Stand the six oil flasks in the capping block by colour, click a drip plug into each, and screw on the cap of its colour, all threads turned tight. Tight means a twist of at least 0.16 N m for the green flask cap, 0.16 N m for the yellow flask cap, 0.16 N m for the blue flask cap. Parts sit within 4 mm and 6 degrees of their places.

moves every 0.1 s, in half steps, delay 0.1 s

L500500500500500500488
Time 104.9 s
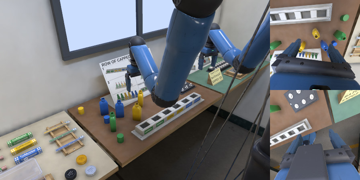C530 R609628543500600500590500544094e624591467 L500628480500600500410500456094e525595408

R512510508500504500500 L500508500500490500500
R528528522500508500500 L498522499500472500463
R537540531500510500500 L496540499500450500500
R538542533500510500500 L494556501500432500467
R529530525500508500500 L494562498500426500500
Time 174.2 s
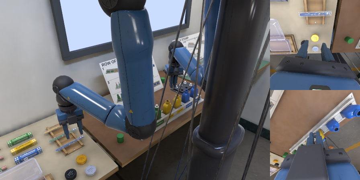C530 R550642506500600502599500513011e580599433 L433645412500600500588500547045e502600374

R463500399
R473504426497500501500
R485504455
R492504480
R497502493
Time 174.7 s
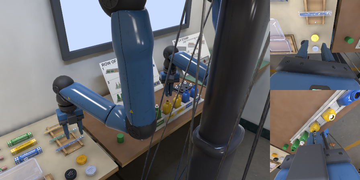C530 R541641483500600501599500513011e596595427 L433644412500600500588500547045e502600374

hold
hold
hold
hold
hold
R500508500
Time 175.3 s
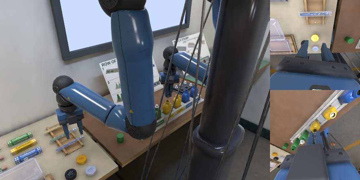C530 R541642482500600500599500513011e597595427 L433644412500600500588500547045e502600374

R500516500
R500522500
R500522500
R500522500
R500520500
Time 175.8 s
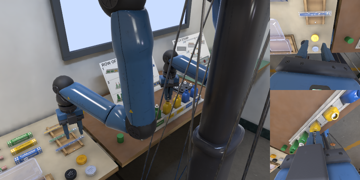C530 R540647482500600500599500513011e597594426 L433644412500600500588500547045e502600374

R500522500
R500522500
R501528498498500499500
R501530498
R501530498
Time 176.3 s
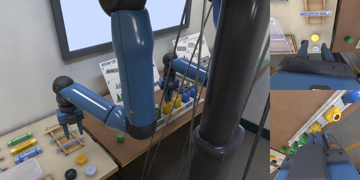C530 R540649483500600501599500513011e597594426 L433644411500600500588500547045e502600374

hold
hold
R501514498
R501500498
R501492498
R501486498
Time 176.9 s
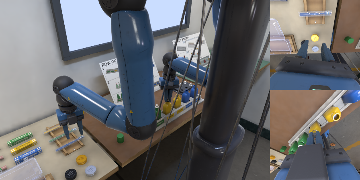C530 R540649483500600500599500513011e597595426 L433645412500600500588500547045e502600374

R501488498
hold
hold
R500498500
R500500500
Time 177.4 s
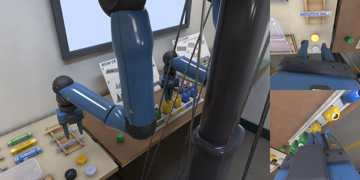C530 R541647482500600500599500513011e597594426 L433644412500600500588500547045e502600374

R500506500
R500512500500500500510
R499508497500500500508
R501502498
R500500500
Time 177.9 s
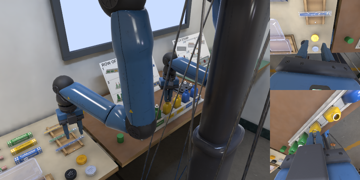C530 R540649482500600500599500513019e597594426 L433644412500600500588500547045e502600374

R500498500
R500482500
R503464507
R519458542
R539466581
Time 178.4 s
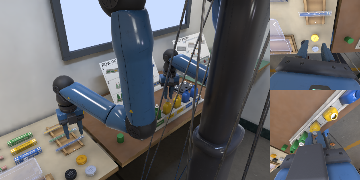C530 R541644484500600500599500513019e597595426 L433644412500600500588500547045e502600374

R552486601500500500500
R556506609
R560520610501498498500
R563526606
R564530605
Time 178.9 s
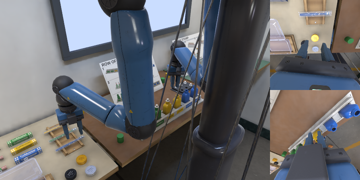C530 R556643512499600499599501514019e578599434 L433645412500600500588500547045e502600374

R566534602
R567538600
R567538600
R565540599
R567540600
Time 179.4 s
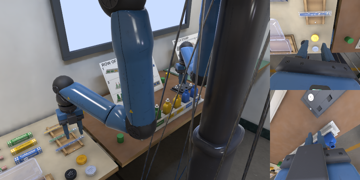C530 R576654542499600499599501514019e573600463 L433644412500600500588500547045e502600374

R568540598
R568540595
R562538589501502498500
R555532579
R539522556
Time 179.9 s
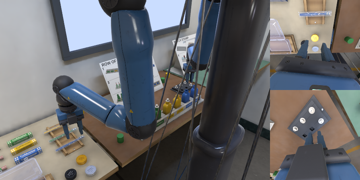C530 R593665567500600499599500513019e580591490 L433644412500600500588500547045e502600374

R524514536
R510506517
hold
hold
hold
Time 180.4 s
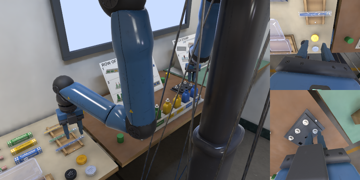C530 R596667572500600500599500513019e582588496 L433644412500600500588500547045e502600374

hold
hold
hold
R500508500
R500516500
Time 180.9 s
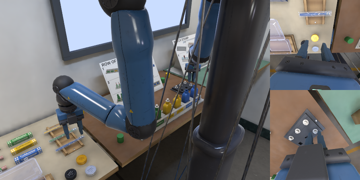C530 R596667572500600500599500513019e582588496 L433644412500600500588500547045e502600374

R501524498
R503528499
R502522501
R499514502
hold
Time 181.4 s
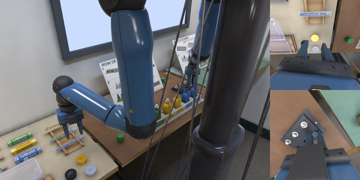C530 R597673572500600500599500513019e582587499 L433644412500600500588500547045e502600374

R500500500
R501500498500500500481
R501500498
hold
hold
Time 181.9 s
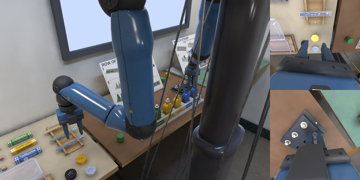C530 R597674572500600500599500513012e582586499 L433644412500600500588500547045e502600374

hold
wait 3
R500486500
R499470497
R497446483
R494426467
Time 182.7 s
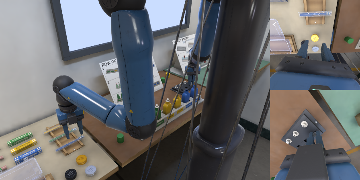C530 R597671572500600500599500513011e582587497 L433644412500600500588500547045e502600374

R489422442
R486428422500500500500
R485436409
R486442408
R484450404
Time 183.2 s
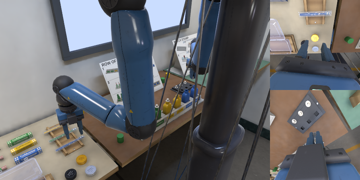C530 R594651555501600501599499513011e578597476 L433645412500600500588500547045e502600374

R483458401
R485474405
R488486412
R489496434
R494502459
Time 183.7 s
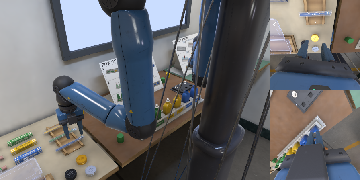C530 R590641529500600501599499513011e574601453 L433645412500600500588500547045e502600374

R497504483
hold
hold
hold
hold
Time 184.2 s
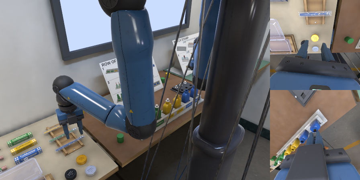C530 R589642524500600500599500513011e573601448 L433644412500600500588500547045e502600374

hold
hold
R501508498
R501516498
R501520498
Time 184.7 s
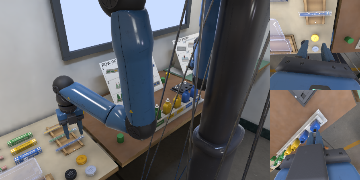C530 R589642524500600500599500513011e572601448 L433645412500600500588500547045e502600374

R500522500
R500522500
R500520500
R500520500
R500522500
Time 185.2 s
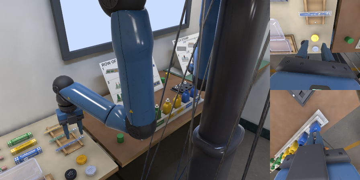C530 R589649524500600500599500513011e572601446 L433644412500600500588500547045e502600374

R501526498
R501530498499500502500
hold
hold
R499514497
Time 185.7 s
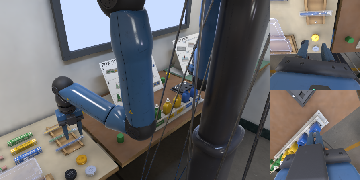C530 R589649524500600502599500513011e572601446 L432645411500600501588500547045e502600374

R499500497
R501492498
R501486498
R498486499
hold
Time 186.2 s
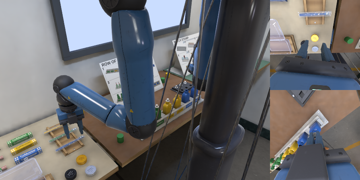C530 R589648524500600500599500513011e572601446 L433644412500600500588500547045e502600374

hold
hold
R500506500
R500512500499500502510
R501508498500500500508
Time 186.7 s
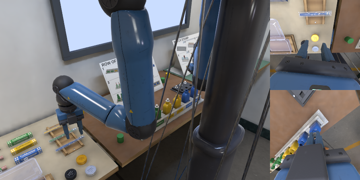C530 R589648524500600500599500513011e572601446 L433644412500600500588500547045e502600374

R499502497
R498500499
R500496500
R500482500
R499468509
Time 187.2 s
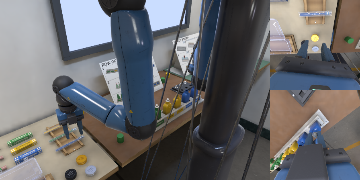C530 R589649524500600500599500513019e572601446 L433644412500600500588500547045e502600374

R487472544499494497500
R471490580499490497500
R461520595
R457548594500500500500
R455566590502504501500
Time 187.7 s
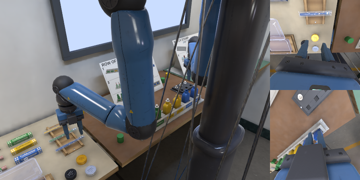C530 R583646538501600500598499518019e574600460 L433644412500600500588500547045e502600374

R455570586502504501500
R458566578501504503500
R462558569501504503500
R473542549
R484526530502502501500
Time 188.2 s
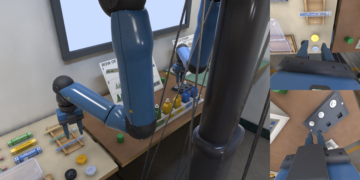C530 R572663561500600499599500514019e573595482 L433644412500600500588500547045e502600374

R494512513
hold
hold
hold
hold
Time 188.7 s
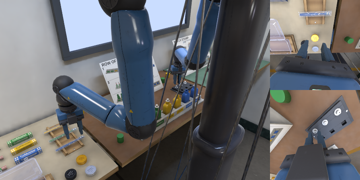C530 R569667565500600500599500514019e572593486 L433644412500600500588500547045e502600374

hold
hold
R500508500
R500516500
R499524502
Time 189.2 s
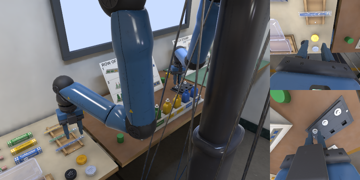C530 R569668565500600500599500514019e572593487 L433645412500600500588500547045e502600374

R499528502
R500524500
R500514500
hold
R500500500
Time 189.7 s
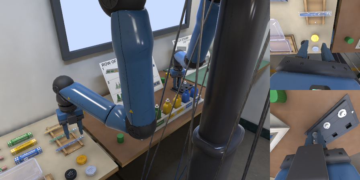C530 R569674565500600500599500514019e572593489 L433644412500600500588500547045e502600374

R500500500500500500481
hold
hold
hold
hold
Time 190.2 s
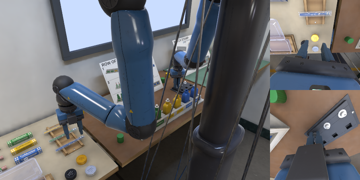C530 R569674565500600500599500514011e572592489 L433645412500600500588500547045e502600374

hold
R501484498
R497468493
R482454473
R464448443
R449452419499500497500
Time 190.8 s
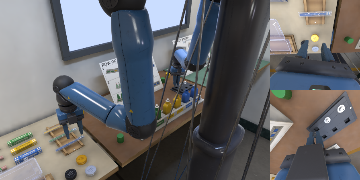C530 R567666561500600500599500514011e571594484 L433644412500600500588500547045e502600374

R441458406
R436464402
R436468402497500501500
R437470401496500499500
R437470401
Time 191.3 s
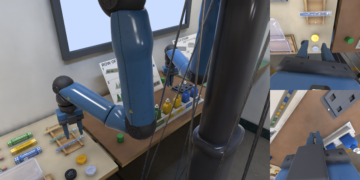C530 R550655535502600500599498513011e570600461 L433645412500600500588500547045e502600374

R437470401
R437472401
R436472400
R436472400498500499500
R438474399
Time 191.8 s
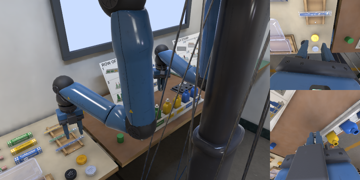C530 R533647508502600499599498513011e576601445 L433645412500600500588500547045e502600374

R441476399
R440478397
R442480394
R446486392498500503500
R451494391499500504500
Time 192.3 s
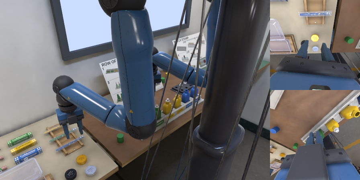C530 R517641480503600500599497513011e584600444 L433644412500600500588500547045e502600374

R461502395
R469508404501500503500
R478508429
R488506458
R494504481
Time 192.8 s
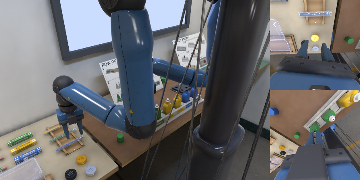C530 R508641456500600501599499513011e586600449 L433644412500600500588500547045e502600374

R497502493
hold
hold
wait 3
R500508500
R502516501499500502500
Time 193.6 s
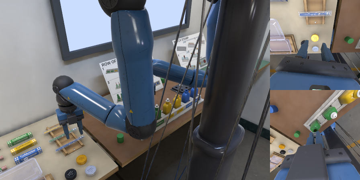C530 R508642455500600500599500513011e586600449 L433644412500600500588500547045e502600374

R503520499
R503522499
R501522498
R500520500
R500520500
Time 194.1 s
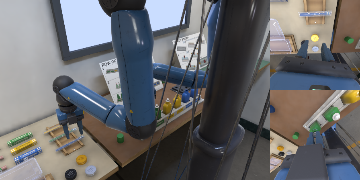C530 R508648455500600500599500513011e587600449 L433644412500600500588500547045e502600374

R500522500
R500526500
R500528500
R500530500
hold
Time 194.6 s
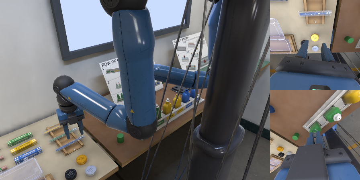C530 R508649455499600500599501513011e587600449 L433644412500600500588500547045e502600374

hold
R502514501
R502500501
R500492500
R500486500
R501488498
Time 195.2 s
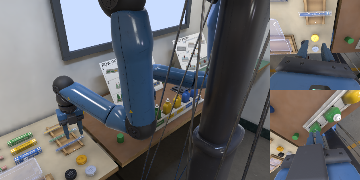C530 R508649455500600500599500513011e588600449 L433645412500600500588500547045e502601374

R501494498
hold
hold
R500506500
R500512500500500500510
